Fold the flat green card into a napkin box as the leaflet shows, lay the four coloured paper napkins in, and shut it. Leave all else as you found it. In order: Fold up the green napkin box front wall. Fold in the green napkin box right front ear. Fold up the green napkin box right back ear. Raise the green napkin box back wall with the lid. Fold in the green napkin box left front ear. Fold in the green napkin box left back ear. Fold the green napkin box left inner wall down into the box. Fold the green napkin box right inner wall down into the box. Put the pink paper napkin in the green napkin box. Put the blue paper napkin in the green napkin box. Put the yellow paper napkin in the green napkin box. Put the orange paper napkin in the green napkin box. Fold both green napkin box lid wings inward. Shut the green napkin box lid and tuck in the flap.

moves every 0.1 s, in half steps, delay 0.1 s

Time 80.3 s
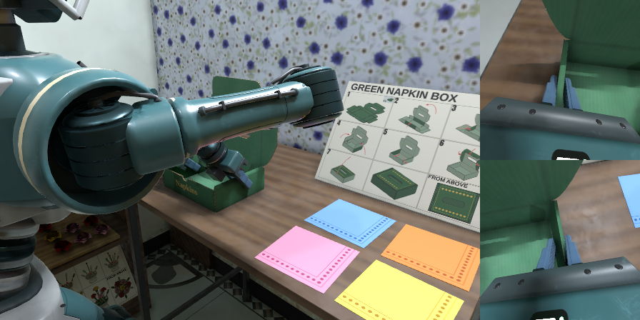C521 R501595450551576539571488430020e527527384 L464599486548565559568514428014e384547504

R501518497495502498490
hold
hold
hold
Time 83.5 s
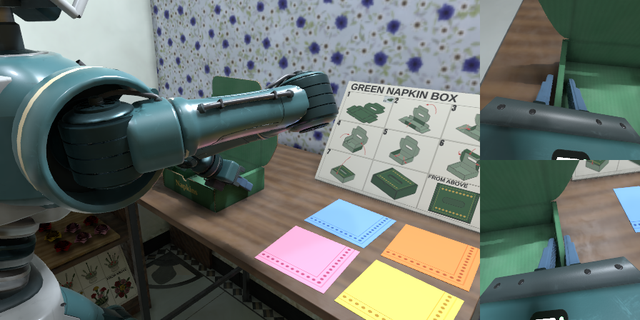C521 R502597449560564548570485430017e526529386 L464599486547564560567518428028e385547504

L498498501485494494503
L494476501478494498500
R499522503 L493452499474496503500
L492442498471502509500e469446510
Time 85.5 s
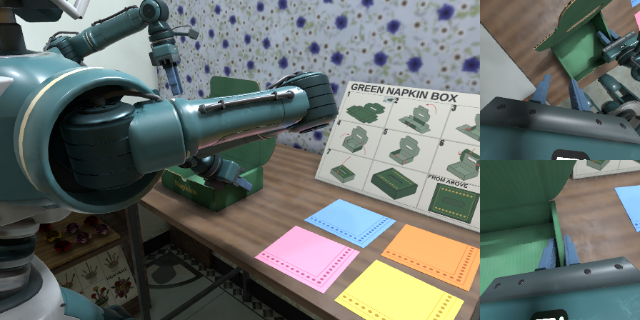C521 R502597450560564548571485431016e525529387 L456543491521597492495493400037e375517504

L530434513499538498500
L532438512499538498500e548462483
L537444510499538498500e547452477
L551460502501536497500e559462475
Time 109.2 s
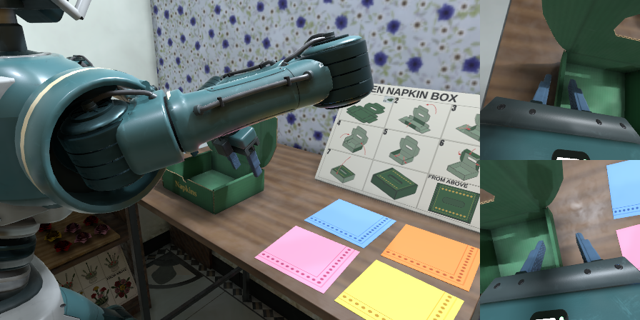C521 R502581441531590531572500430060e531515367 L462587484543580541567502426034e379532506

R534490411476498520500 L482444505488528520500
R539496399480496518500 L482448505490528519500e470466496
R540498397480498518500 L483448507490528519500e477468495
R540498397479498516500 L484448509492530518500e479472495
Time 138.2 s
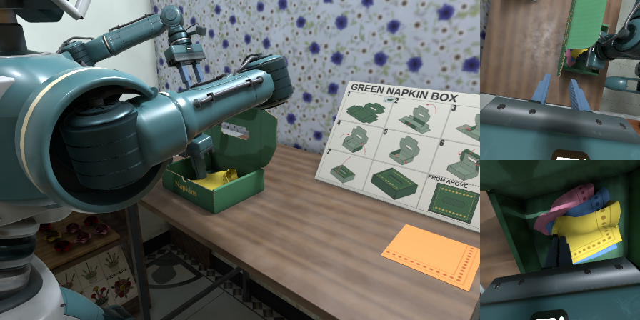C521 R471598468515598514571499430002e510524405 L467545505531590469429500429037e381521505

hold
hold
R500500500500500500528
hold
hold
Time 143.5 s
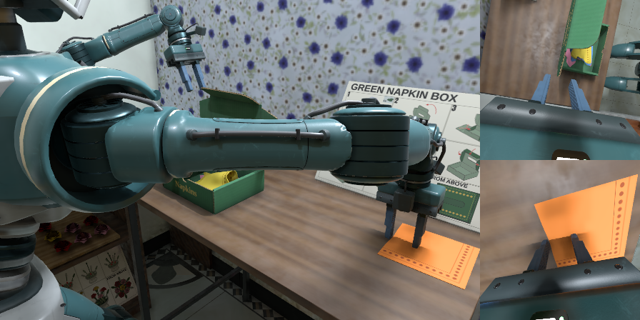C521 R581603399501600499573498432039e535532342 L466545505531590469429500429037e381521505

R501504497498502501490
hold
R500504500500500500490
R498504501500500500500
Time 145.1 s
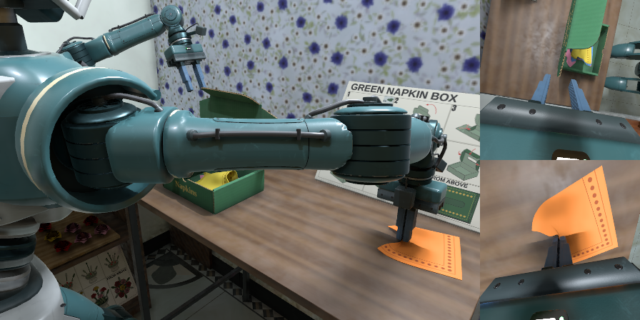C521 R582601398502600498572498431002e535531342 L467545505531590469429500429037e381521505

R496398502500502500500
R481398510502502499500e494458489
R462410518502500499500
R438430529504500498500
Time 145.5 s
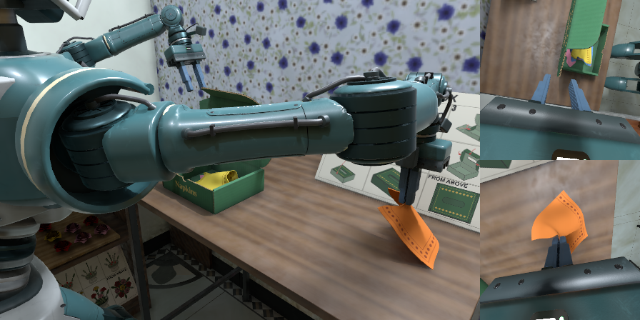C521 R579579400502600500572498430002e534524339 L467545505531590469429500429037e381521505

R419452539505500497500
R407470543504500495500
R404476545504500495500
R402478546507500496500e497484499
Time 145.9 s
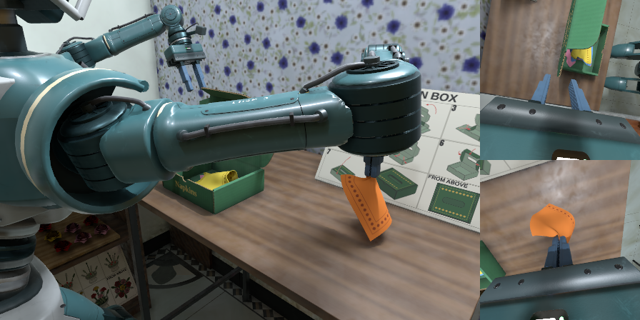C521 R561569408506600502572498430002e533520336 L467545505531590469429500429037e381521505

R402480546508500498500e498480508
R404480545507500496500
R405480547507500496500
R405480547507500496500
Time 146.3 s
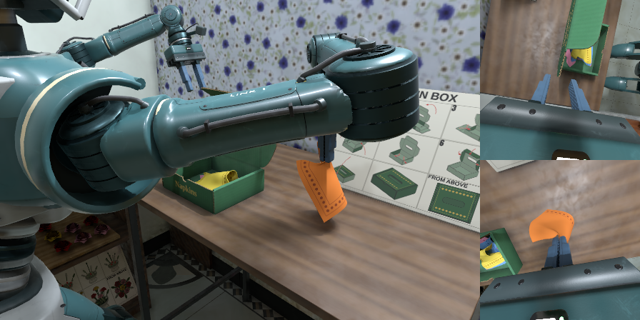C521 R540564417509599507572498430002e532517338 L467545505531590469429500429037e381521505

R404480545505500497500e498474542
R404478545505500497500e494468549
R402480546507500496500e493468554
R406482549507500496500e490472562
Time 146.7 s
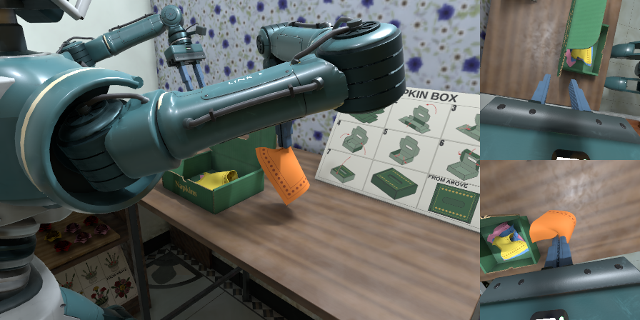C521 R520560427512599511571499430002e532511346 L467545505531590469429500429037e381521505

R408484552505500497500e484470572
R413490561504500498500e478472585
R419498569e474478591
R429514570e473490589
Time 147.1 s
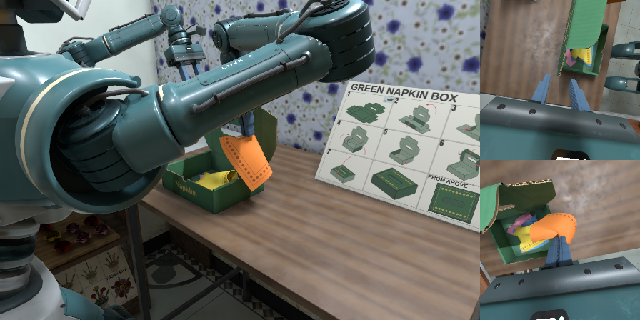C521 R500557438515598514571499430002e528505362 L466545505531590469429500429037e381521505

R439532565502498499500e472502583
R459558547e483518561
R474576528e493530542
R478582523e494534540
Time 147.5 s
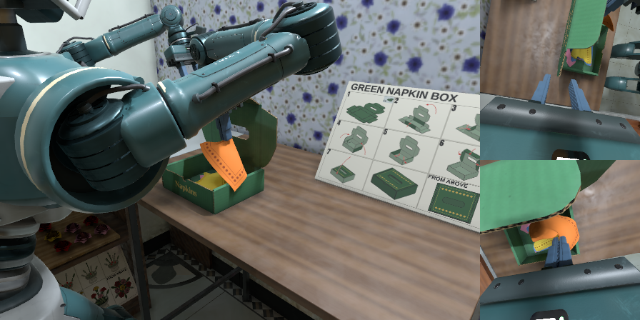C521 R489566450515598514571499430002e523505380 L466545505531590469429500429037e381521505

R471576530
R461570537
R455566543
R454562545
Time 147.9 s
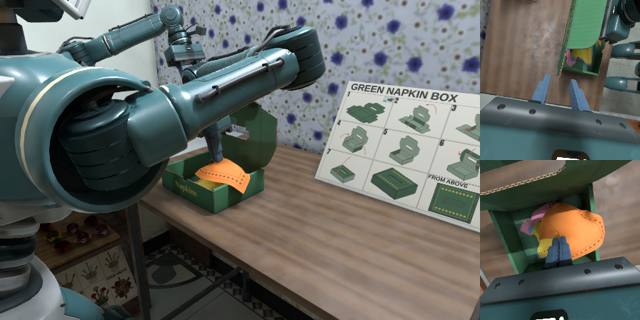C521 R482582457515598514571499430002e520512390 L467545505531590469429500429037e381521505

R455560543
R459554538e463528550
R465546532
R481526519
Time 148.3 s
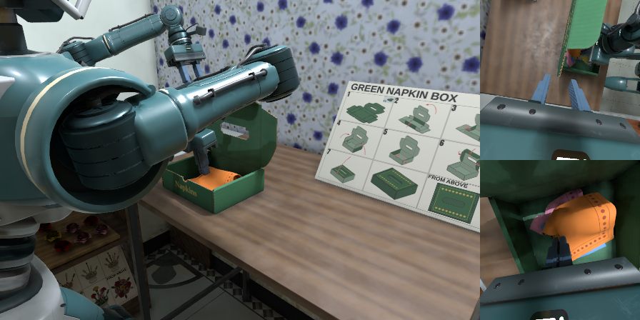C521 R473594466515598514571499430002e512520403 L467545505531590469429500429037e381521505

R492508507
hold
hold
hold
R502500499500500500528
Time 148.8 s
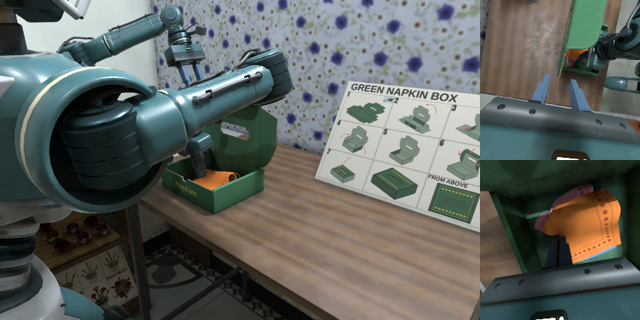C521 R471597468515598515571499430002e510522405 L467545505531590469429500429037e381521505

hold
hold
hold
hold
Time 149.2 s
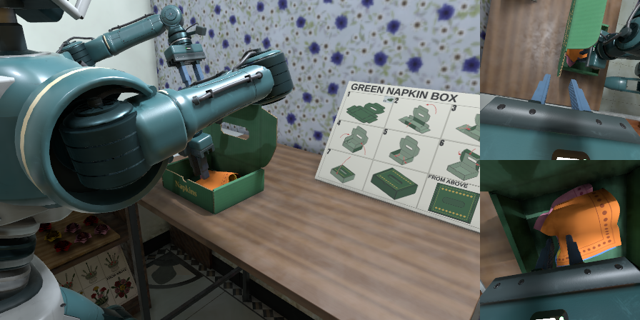C521 R471597468515598515571499430028e510522405 L467545505531590469429500429037e381521505

hold
R501494502500500500506
R504470500
R509440500
R517418493501496502500
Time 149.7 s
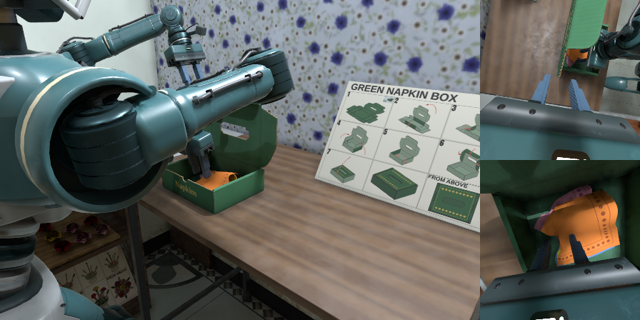C521 R471594468515598515571499430036e510521405 L467545505531590469429500429037e381521505

R523412483501490502500e522454461
R535422468499480503500e534460445
R541440455499470503500e543474433
R548454447499464503500
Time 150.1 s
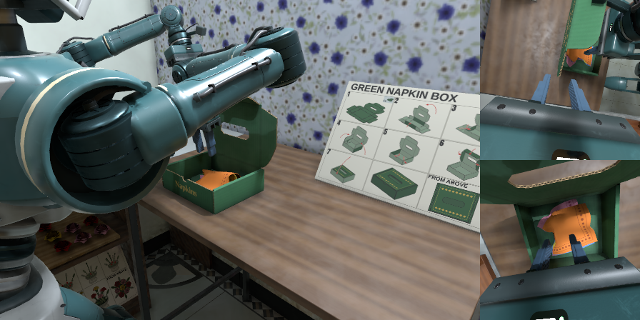C521 R476577464513598516577501436036e515512397 L466545505531590469429500429037e381521505

R547458445499464503500
R546462446500464504500
R547460445500464504500
R547460445499464503500
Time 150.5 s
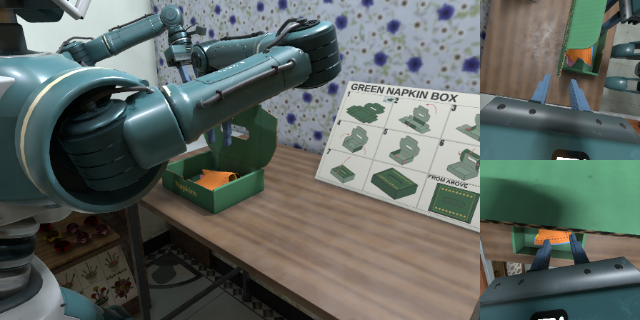C521 R486567452505598520591503458036e525510380 L467545505531590469429500429037e381521505

R547460447499464503500
R543462454500466504500
R543464461502466504500e513504436
R541464471504464503500
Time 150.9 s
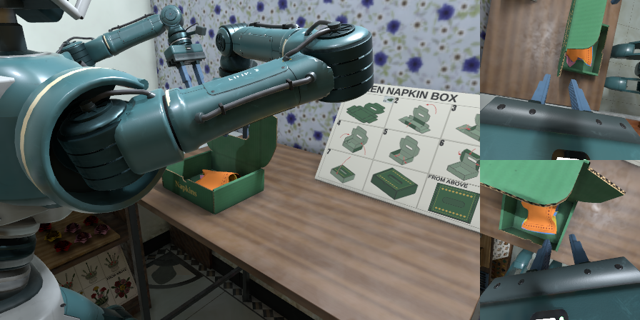C521 R496558441497598521599506484036e531512363 L467545505531590469429500429037e381521505

R540466481505464502500
R539468488508464502500
R537468493510466501500
R534468495510466501500
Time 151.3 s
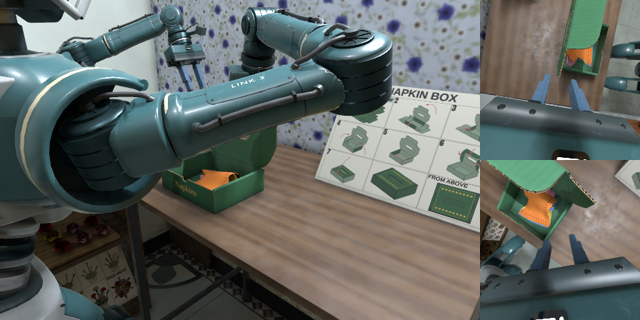C521 R505551437490597524599508511036e533514353 L467545505531590469429500429037e381521505

R535468497510466501500
R535470497509466504500
R536472499509466504500
R533478511510466501500
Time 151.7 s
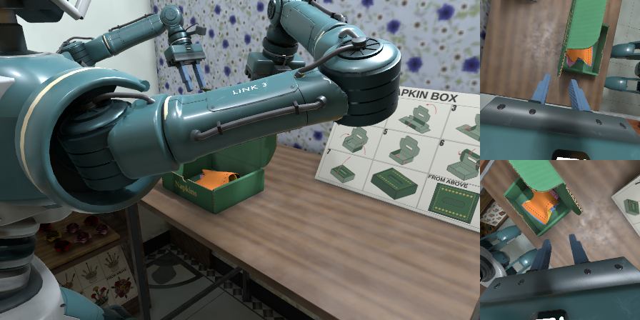C521 R512544436481594527593508536036e533516350 L467545505531590469429500429037e381521505

R529488525512466501500
R527502545513466500500e499504537
R524512557512468498500e497502549
R519514556511472499500
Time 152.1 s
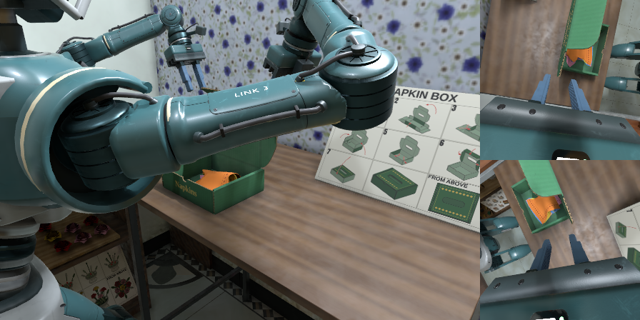C521 R519541441473592530581505559036e533517354 L467545505531590469429500429037e381521505

R513512545509478500500
R507506526506488499500
hold
hold
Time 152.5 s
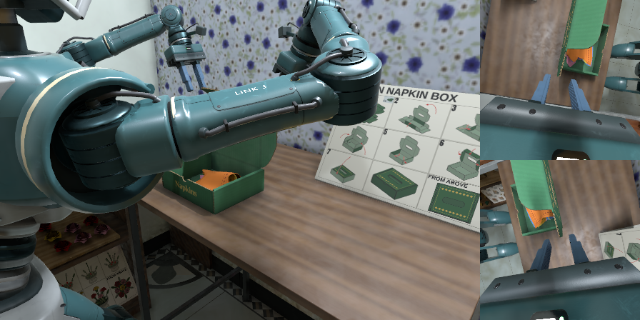C521 R522543450468590531570500572036e533519363 L467545505531590469429500429037e381521505

hold
R496516505 L506518494
R488534511 L512534489
R484546513 L515544485
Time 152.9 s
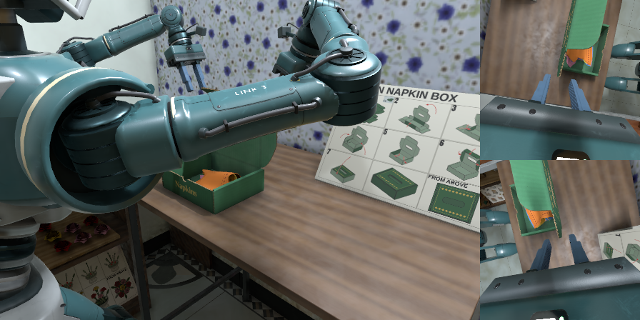C521 R522543450469590531570499571036e533519363 L467545505531590469429500429037e381522505

R485544515 L514544483
R484540513 L513542486500498500500
R486536512 L512536489
R492522507 L507522492
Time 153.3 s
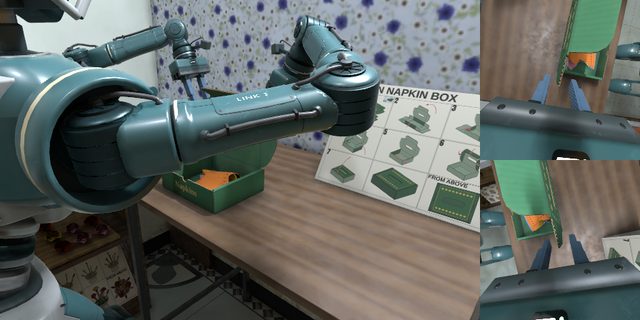C521 R518553454469590531570500571036e533524364 L470555501531590469429500429037e382526505

hold
L500500500
R500500500500500500464 L500498500500500500463
hold
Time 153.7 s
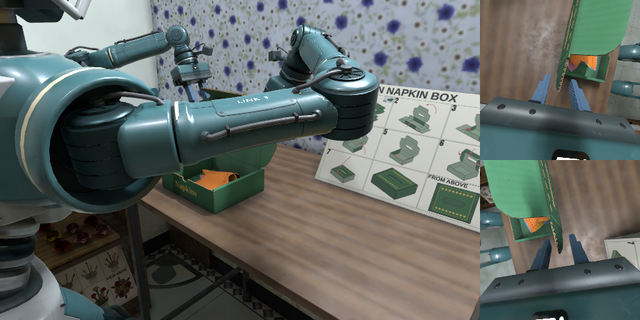C521 R517556455469590531570500571036e533525364 L471558500531590469430500429037e382527505

L500500500
hold
hold
hold
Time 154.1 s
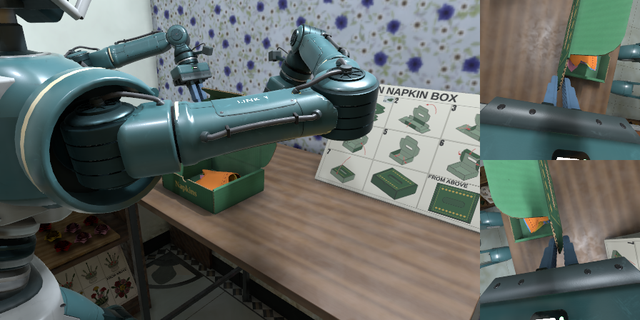C521 R517556455469590531570500571009e533525364 L471558500531590469430500429007e382527505

hold
hold
R497500499500512500500 L499500498500488500500
R495502496500524500500e503492480 L497502495500476500500
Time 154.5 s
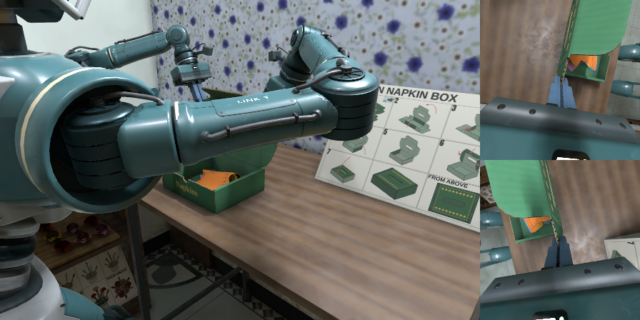C521 R517556455469590531571500571002e533525365 L471558500531590469430500428003e382527505

R492502493500532500500 L493502492500468500500
R490504494500536500500 L493504490500464500500
R491504496500538500500 L495504491500462500500e468490499
R491504496500540500500 L497504490498462501500
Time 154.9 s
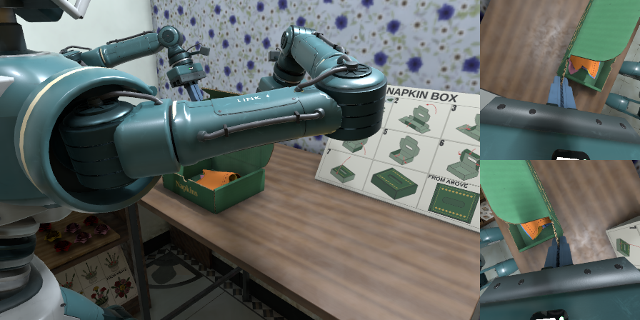C521 R516556453478590538586499552002e534523360 L470558498538590479450501414003e377527506

R489504497498540501500e500486487 L497504490498462501500
R490504499498540501500e499482489 L497504490498460501500
R490502499500538500500 L499504489500460500500
R488502499500538500500 L499504489500462500500
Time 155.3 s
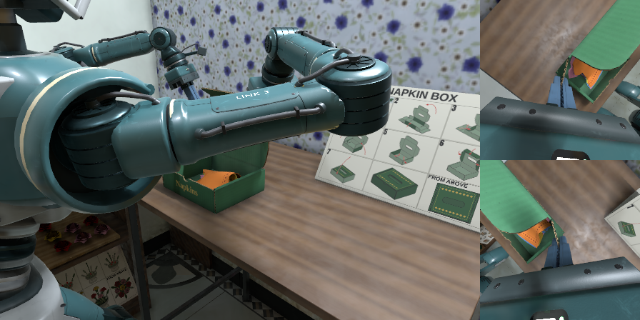C521 R513557452489590543597500525002e534521356 L469558496543590490476500403003e372525505

R489502501500538500500 L501504490498462501500
R489502501498540501500 L501504490498460501500
R488502502498538501500 L501504490498460501500
R488502502500538500500 L503504489498462501500
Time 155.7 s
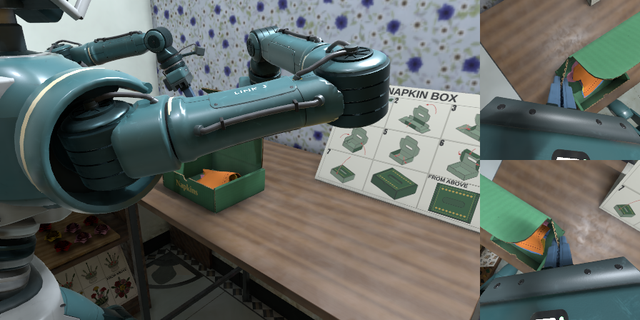C521 R511557452502590544600500496002e533518357 L468558494544590502504500400003e371523505

R488502504500538500500e493478520 L503504489500462500500
R488502504500538500500 L503504489500460500500
R489500506500538500500 L506504490498462501500
R489500506498538501500 L506504490498462501500
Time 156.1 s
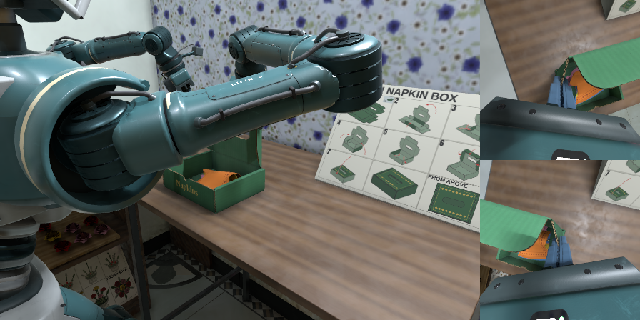C521 R509557452514589542595500468002e532514360 L469558491542589515533501405003e374520505

R490500507500538500500 L506504490498462501500
R490502507500538500500 L506504490498462501500e533480494
R490500507500538500500 L509504491498462501500
R490500507500536500500e482478537 L509504491498462501500
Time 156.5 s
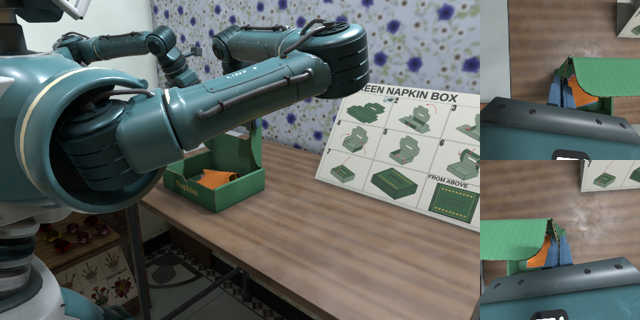C521 R507557454525590536582500442002e530511367 L470558489536589526558500418003e380517504

R489502506503534496500 L506506490501466497500
R488504502507528492500 L501508488505472493500
R486508496516516484500 L496514488514484483500
R487514493524504478500 L493520490522494477500
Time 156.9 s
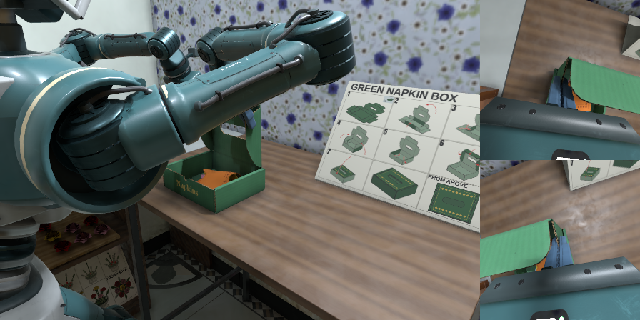C521 R504557454537587533566500425002e526508374 L470559487533587537575500434003e386514503

R494518497527500474500 L495524496525498475500
R502520504524500473500 L504526503525500475500
R508524511526500472500 L511528512525500475500
R513526516527498474500 L516530516525500475500
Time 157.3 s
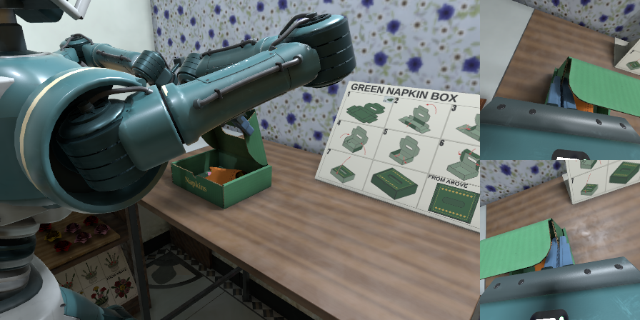C521 R504562454553570548566502425002e527509374 L470563487548570553576498435003e385518504

R517528518527498474500e497522524 L518532517527500474500e513532502
R517530518527500474500e496526530 L521534518527500474500e517534502
R516532516527500474500e493534533 L519536519527500474500e519542501
R514534517526498472500e494540535 L517538518528500476500e520548498
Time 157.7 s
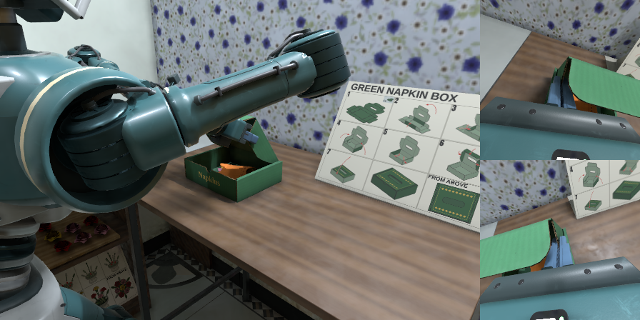C521 R508568457564548560566504425002e526514379 L474569490560547565575495434003e387524504

R511534512526496472500e491542534 L512538514529502478500e521548500
R506534506521494472500 L507536508530504479500
R500528500515492474500 L502530504526508486500
R499522498508490477500 L499524503523508492500
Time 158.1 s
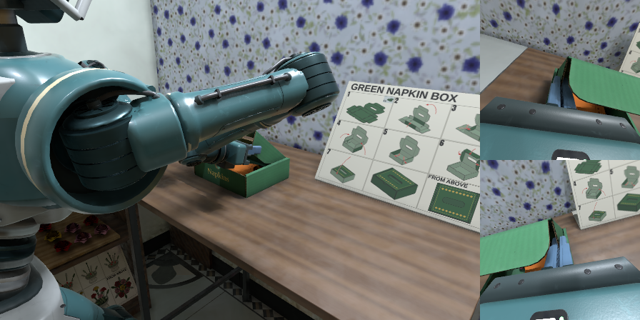C521 R510575459570523568569502428002e525522386 L476577493567522570573497431002e391534504

R497512499 L498514501515506499500
L502504499505502502500
R498500501500498500500
hold
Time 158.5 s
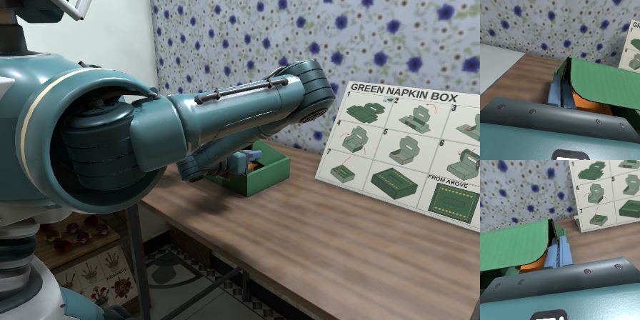C521 R510577459570515570571498430002e524525389 L475579493570515570570501429002e391538504

hold
R498500501500498500522
hold
hold
hold
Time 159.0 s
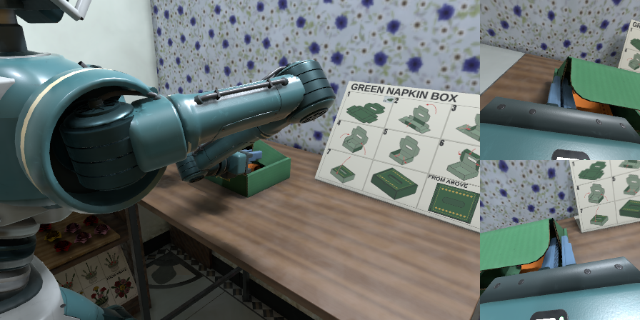C521 R510577459569515571572498430012e524525389 L475579493570515569570501429002e391538504

hold
hold
R498498496
R481496481497500504500e500496500
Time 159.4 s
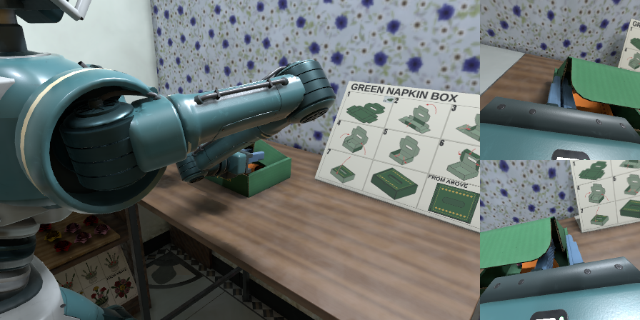C521 R510577459569515571572498430024e524525388 L476579492570515569570502429002e391538504

R464492463495502507500e497494504
R465490448494502510500e506494490 L498502501
R483490443491502512500e513488473
R527492440486502512500e532474428
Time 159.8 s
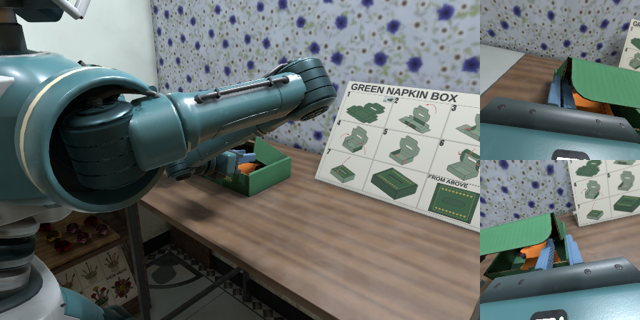C521 R504576450568522570571500430024e524524388 L475579493570515570570502429002e391537504

R562490446485502515516e538456393
R568486470481500519500
R554478498476500522500
R540474519474500523500
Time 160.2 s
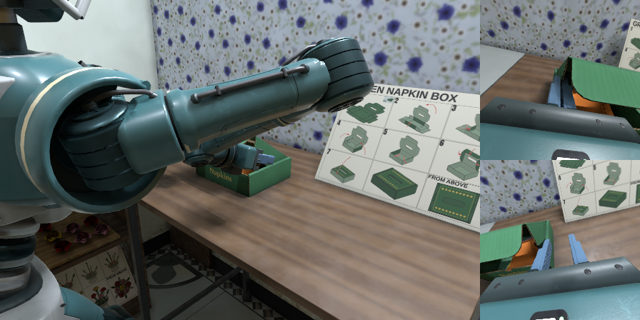C521 R513574442566536566571500430034e531516369 L475579493570515570570502429002e391538504

R533472528475502525500
R528472530475502525500
R528470530473500526500e485458490
R524472532473500526500e482460505
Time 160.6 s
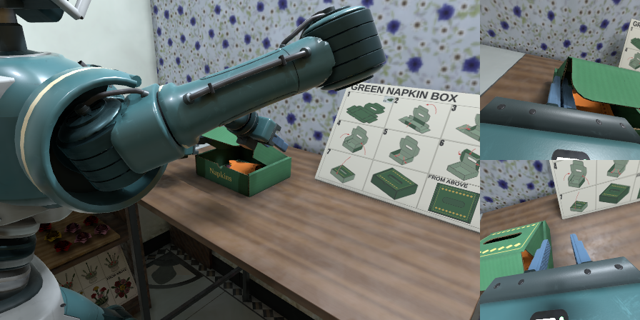C521 R521567448556562555571499429040e530507359 L475579493570515570570502429002e391538504

R518478533474502523500
R506488536470504521500
R494498535469504519500
R483506536468504517500
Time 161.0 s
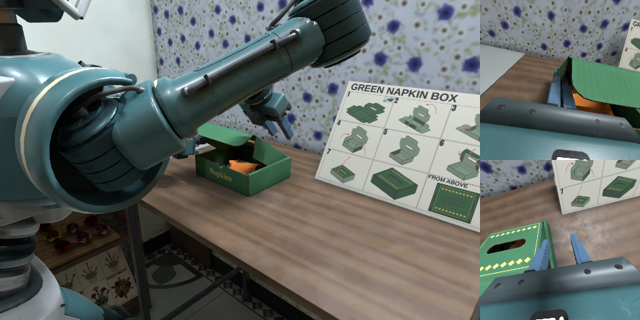C521 R524563455545580540570496429040e526500364 L475579493570515570570502429002e391538504

R482512537467504515500
R480512538466506514500
R478510539468506513500
R477508537468504513500
